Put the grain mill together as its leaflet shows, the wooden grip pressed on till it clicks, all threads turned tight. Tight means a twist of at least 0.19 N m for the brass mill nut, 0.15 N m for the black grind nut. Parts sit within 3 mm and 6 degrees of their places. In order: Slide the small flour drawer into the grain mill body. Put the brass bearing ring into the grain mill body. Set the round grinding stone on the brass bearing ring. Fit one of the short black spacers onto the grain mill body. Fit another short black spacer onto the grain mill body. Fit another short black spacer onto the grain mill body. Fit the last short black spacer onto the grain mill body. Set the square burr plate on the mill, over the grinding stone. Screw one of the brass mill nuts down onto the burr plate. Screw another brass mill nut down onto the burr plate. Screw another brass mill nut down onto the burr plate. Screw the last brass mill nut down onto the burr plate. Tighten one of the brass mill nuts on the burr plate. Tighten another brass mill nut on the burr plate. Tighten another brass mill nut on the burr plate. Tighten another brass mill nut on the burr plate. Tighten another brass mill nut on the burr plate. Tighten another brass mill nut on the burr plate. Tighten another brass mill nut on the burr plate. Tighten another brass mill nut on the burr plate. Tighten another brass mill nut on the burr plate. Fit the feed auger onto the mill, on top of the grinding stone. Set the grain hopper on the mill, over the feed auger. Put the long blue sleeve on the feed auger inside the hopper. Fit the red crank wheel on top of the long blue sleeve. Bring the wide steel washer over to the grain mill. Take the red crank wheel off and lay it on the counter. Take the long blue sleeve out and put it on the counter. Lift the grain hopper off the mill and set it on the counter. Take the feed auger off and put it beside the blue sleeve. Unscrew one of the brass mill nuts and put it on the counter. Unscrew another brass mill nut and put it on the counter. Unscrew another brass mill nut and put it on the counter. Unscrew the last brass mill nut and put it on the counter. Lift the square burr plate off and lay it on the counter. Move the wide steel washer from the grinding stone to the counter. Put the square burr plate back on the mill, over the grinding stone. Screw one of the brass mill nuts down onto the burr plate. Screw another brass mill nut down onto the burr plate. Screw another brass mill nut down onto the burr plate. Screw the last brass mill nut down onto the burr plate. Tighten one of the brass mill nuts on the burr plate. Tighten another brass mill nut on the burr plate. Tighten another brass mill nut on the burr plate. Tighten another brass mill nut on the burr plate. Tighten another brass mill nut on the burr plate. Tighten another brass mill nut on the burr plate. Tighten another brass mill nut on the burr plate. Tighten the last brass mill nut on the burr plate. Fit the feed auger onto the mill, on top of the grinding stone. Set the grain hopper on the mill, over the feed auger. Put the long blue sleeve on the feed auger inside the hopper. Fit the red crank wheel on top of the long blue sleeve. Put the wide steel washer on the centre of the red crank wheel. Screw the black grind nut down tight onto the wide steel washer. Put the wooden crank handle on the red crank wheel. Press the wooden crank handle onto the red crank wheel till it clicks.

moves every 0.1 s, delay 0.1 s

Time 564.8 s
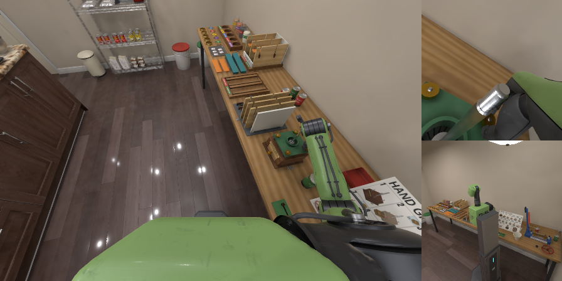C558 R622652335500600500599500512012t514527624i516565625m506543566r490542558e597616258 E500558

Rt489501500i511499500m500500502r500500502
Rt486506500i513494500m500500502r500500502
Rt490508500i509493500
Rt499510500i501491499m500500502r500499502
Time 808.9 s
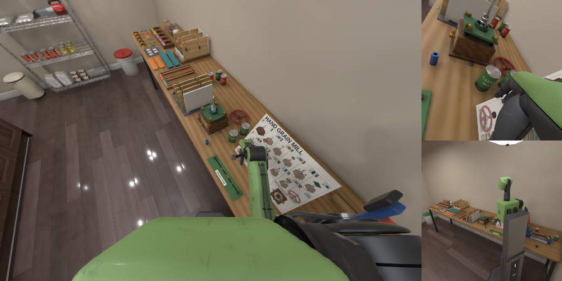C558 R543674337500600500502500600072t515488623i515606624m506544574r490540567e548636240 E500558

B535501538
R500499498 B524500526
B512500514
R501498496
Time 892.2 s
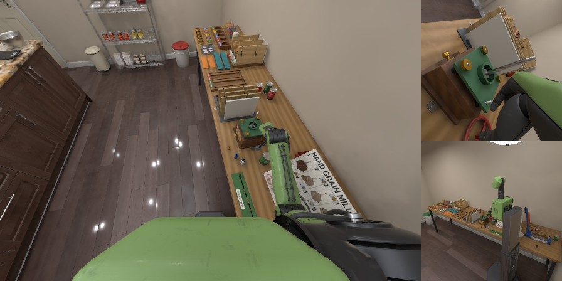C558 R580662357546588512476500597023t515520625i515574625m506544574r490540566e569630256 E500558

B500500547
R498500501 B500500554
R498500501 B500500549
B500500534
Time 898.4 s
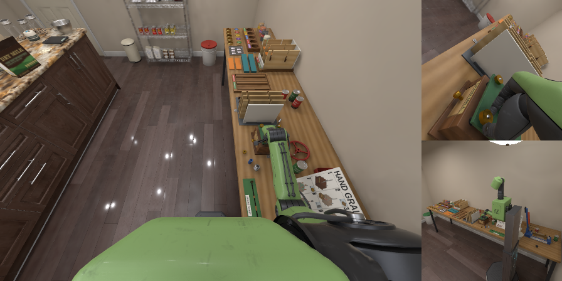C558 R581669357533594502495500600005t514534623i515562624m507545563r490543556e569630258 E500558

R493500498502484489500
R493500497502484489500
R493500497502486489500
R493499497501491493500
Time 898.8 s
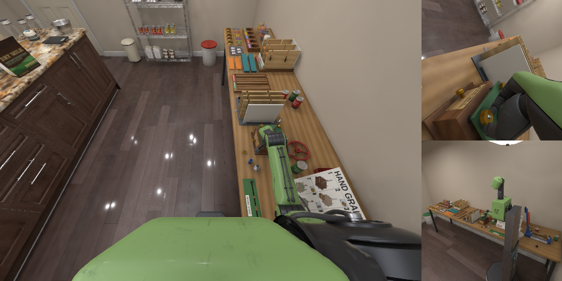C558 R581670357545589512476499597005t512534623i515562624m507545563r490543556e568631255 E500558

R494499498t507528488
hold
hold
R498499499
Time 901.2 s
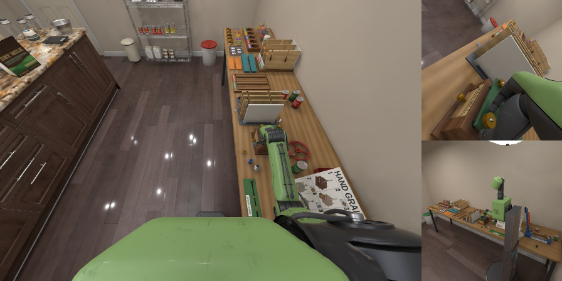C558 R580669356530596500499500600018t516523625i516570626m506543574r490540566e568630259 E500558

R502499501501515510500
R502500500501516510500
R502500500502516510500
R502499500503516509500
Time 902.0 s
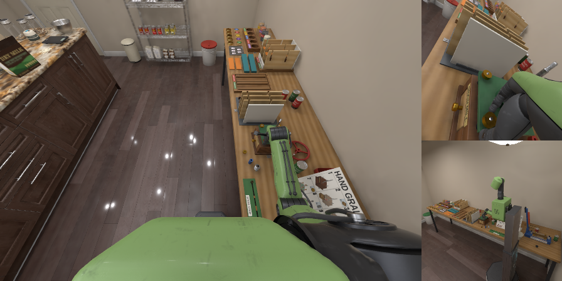C558 R580669356501600500543500590018t516523625i516570626m506543574r490540566e570629261 E500558

R502500499506515509500
R501500498506514509500
R501499499504510506500
hold
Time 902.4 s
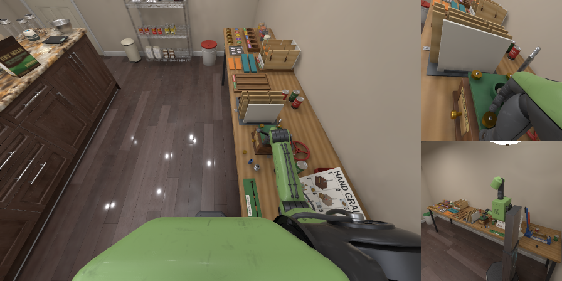C558 R580669356488599509562500578018t516523625i516570626m506543574r490540566e572629258 E500558

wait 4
R500500500
hold
hold
Rt499506500i499494500
R500500500
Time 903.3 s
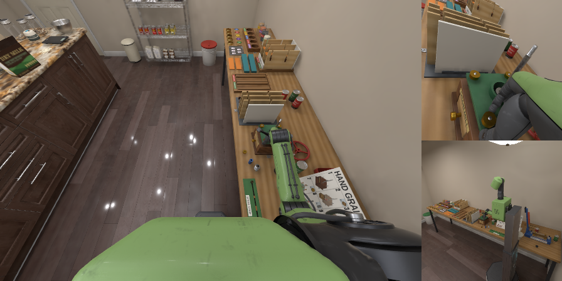C558 R580669356488599509563500578018t516523625i516570626m506543574r490540566e572629258 E500558

Rt500506500i500494500
Rt500505499i500499499
Rt500505500
Rt500505500
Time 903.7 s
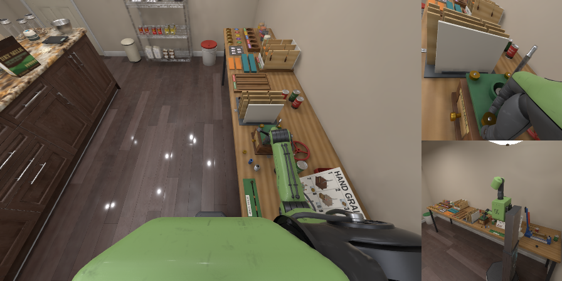C558 R580669356488599509563500578010t515530624i515567626m506543574r490540566e572629258 E500558

Rt501508497i502488497m500500499r500500499
Rt502519492i504475492m500500497r500500497
Rt503530486i506465485
Ri506466485m500500497r500500497
R499499500500498499500t504530486m500500497r500500497
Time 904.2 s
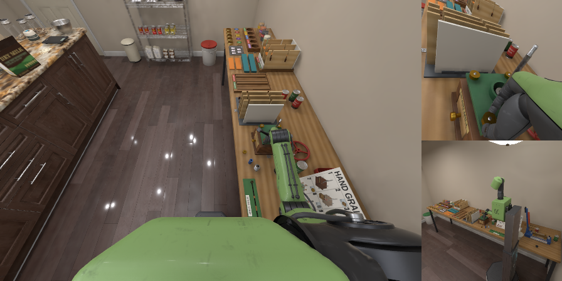C558 R580669356488599509563500578006t515533624i516564625m507544572r490540563e572629258 E500558

R500500501497492495500m500500497
R500500503495487492500m500500497r500500497
R499500503494485491500
R499500502495485491500t502531486i505469486m500500497r500501497
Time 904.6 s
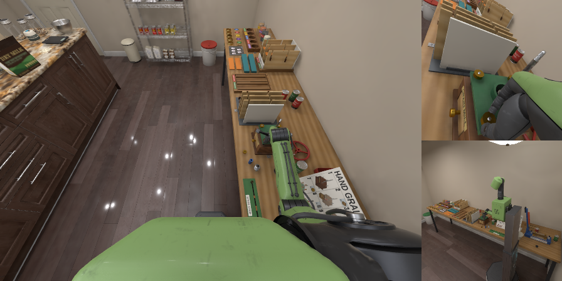C558 R581669357497600502550500587007t516532624i516563625m507544568r490540559e572629260 E500558

R499501502496485491500
R498501501496484491500m500500497r500501498
R498501501496484490500
R498501501497484490500
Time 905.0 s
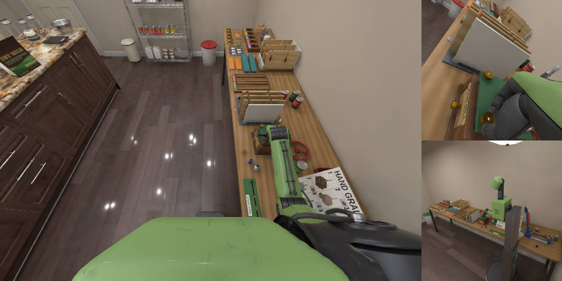C558 R581669357509600498532499595007t516532624i517563625m507544565r490541557e571629261 E500558

R498501501498485491500t503532486m500501498r500501499
R498501500498485490500
R498501500499484490500
R498501500499484490500
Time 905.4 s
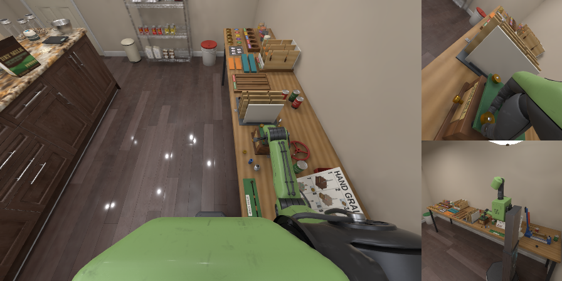C558 R581669357524597499510499600007t516532624i517563625m507545563r490542556e570629261 E500558

R498501500500485490500
R498502499500485490500
R498502499501485489500
R498502499501485489500
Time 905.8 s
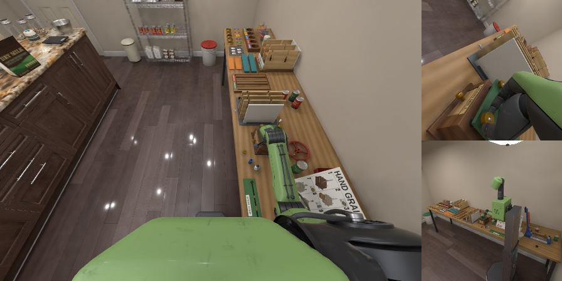C558 R580669357538592506487499599007t516532624i517563625m507545563r490542556e569630258 E500558

R498502499502485489500
R498502499502488491500
R499501499502493495500
Rt505532486r500501500
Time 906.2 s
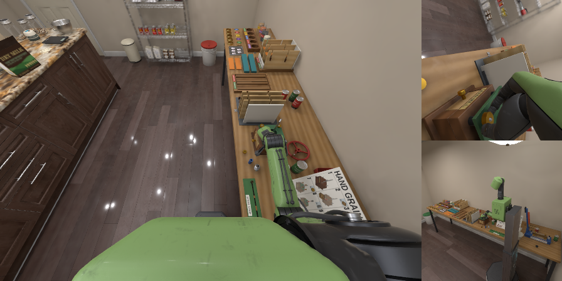C558 R580669357549586517468499595007t515532624i517563625m507545563r490542556e568631254 E500558

hold
hold
R500501500499500500500t503520493i502481493
Rt500503499i500497499
Rt500499500i500501500
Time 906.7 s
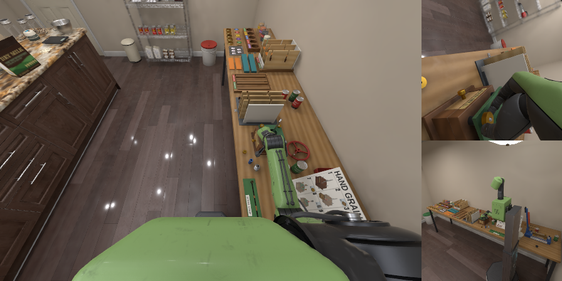C558 R580669357549586517468499595008t516531624i517563625m507545563r490543556e568631254 E500558

Rt500498500i501502500
Rt500497500i500503500
Rt500494500i500505500m500500502r500499501
Ri499506500m500499506r500498505
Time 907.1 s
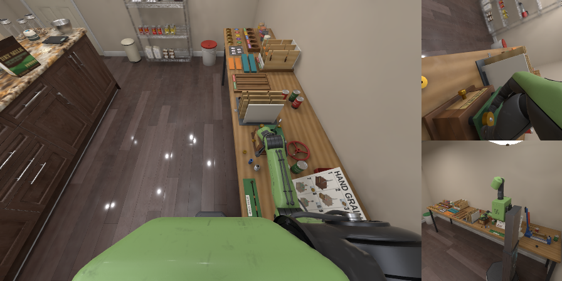C558 R580669357549586517468500595014t515527624i517567625m507545563r490543556e568631254 E500558

Ri499505500m500498507r500499505
R500500501500502502500i498504500m500499507r500499505
R501499501498508506500i499500500m500500506r500499505
R501498502497512509500i500498500r500499504
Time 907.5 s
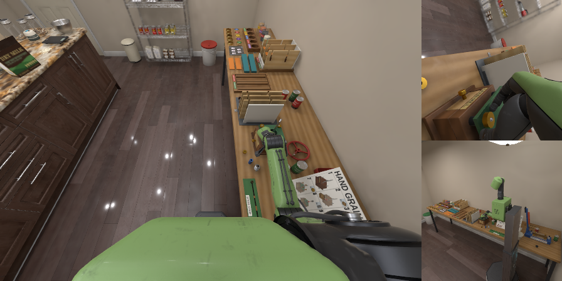C558 R580670357547587515470499595019t515524624i515573625m507543571r490541562e568631254 E500558

R502498502498514511500i500497500r500499503
R502499502498515511500
R502499501499516511500
R502499501500516511500
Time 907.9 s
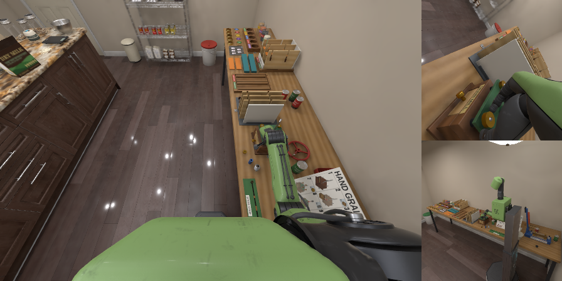C558 R580669357535594503491500600018t515523624i515570625m507543574r490540566e568630258 E500558

R502500501500515510500
R502499501500515510500
R501499501501516510500
R502500500502516510500
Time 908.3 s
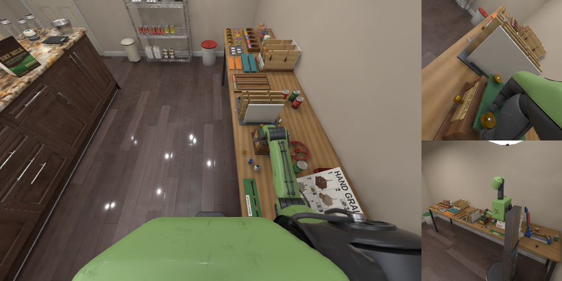C558 R581669357521598497514500599018t515523624i515570625m507543574r490540566e569629261 E500558

R502500500503515509500
R502499499503515509500
R502499499503516509500
R502500499504516509500
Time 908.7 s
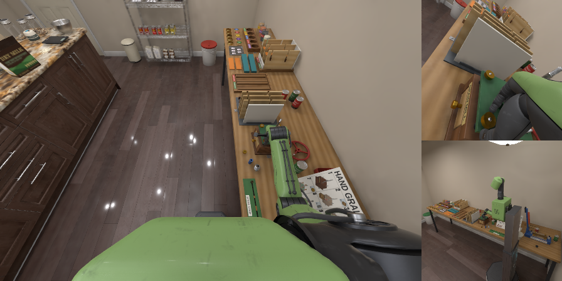C558 R581669357506600498536500593018t515523624i515570625m507543574r490540566e570629261 E500558

R502500499505515509500
R502500499506515509500
R502500499506515509500
R501500499505512508500
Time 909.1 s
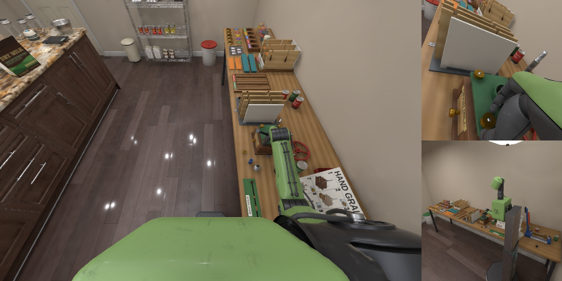C558 R581669357491599507558500581018t515523624i515570625m507543574r490540566e572629259 E500558

R500500499503507504500
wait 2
Rt500501500i500498500
Rt500504500i500495500
R500500500500500500500
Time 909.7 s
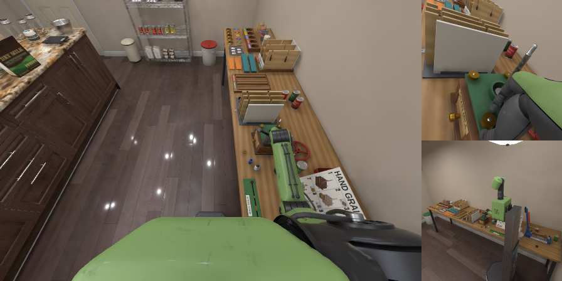C558 R581669357488599510563500577018t515524624i515570625m507543574r490540566e572629258 E500558

Rt500504500i500495500
Rt499503500i500495500
Rt500503500i501495500
Rt500507498i501491497
Rt502520494i503479492m500500497r500500498
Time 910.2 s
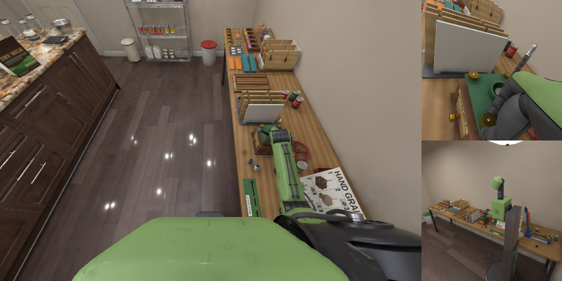C558 R581669357488599510563500577011t515528624i515564626m507543574r490540566e572629258 E500558

Rt504531487i506470485r500500497
R499499500498495497500t504531487i506470486m500500497
R498499501495489493500t504532487i506470486m500500497r500500497
R498499501494486491500m500500497r500500497
